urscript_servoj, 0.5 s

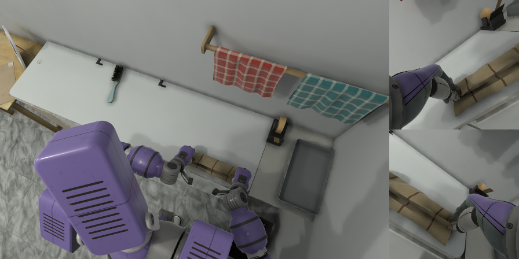R joints 8 46 -26 128 2 -64 51, 368 -209 829, 8 0 -100, 100 -2 8, 0, tips 15 42 125, 21 54 127, 4 44 124, -12 47 122. L joints 63 32 -94 121 0 -88 93, 371 28 831, 9 0 -100, -100 1 -9, 0, tips 15 -42 126, 22 -53 126, 3 -51 126, -13 -47 122. Torso joints 485. Base. Camera 144 -190 1965, 30 21 -93, 39 -92 -8
servoj([0.1388, 0.8019, -0.4579, 2.2337, 0.0400, -1.1104, 0.8917]) # right
rq_move(255) # right
set_thumb([0.015, 0.042, 0.125]) # right
set_index([0.021, 0.054, 0.127]) # right
set_middle([0.004, 0.044, 0.124]) # right
set_ring([-0.012, 0.047, 0.122]) # right
servoj([1.0996, 0.5528, -1.6335, 2.1035, 0.0040, -1.5402, 1.6197]) # left
rq_move(255) # left
set_thumb([0.015, -0.042, 0.126]) # left
set_index([0.022, -0.053, 0.126]) # left
set_middle([0.003, -0.051, 0.126]) # left
set_ring([-0.013, -0.047, 0.122]) # left
set_torso([0.485])
set_base([0.000, 0.000, 0.0000])

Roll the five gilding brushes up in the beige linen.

servoj([0.0985, 0.7984, -0.4357, 2.2625, -0.0498, -1.0660, 0.9191]) # right
rq_move(254) # right
set_thumb([0.017, 0.059, 0.119]) # right
set_index([0.020, 0.043, 0.122]) # right
set_middle([0.005, 0.042, 0.123]) # right
servoj([1.0955, 0.5522, -1.6514, 2.1293, -0.0944, -1.5742, 1.6330]) # left
set_thumb([0.017, -0.062, 0.119]) # left
set_index([0.020, -0.041, 0.122]) # left
set_middle([0.004, -0.044, 0.123]) # left
set_base([0.000, 0.000, -0.0002])
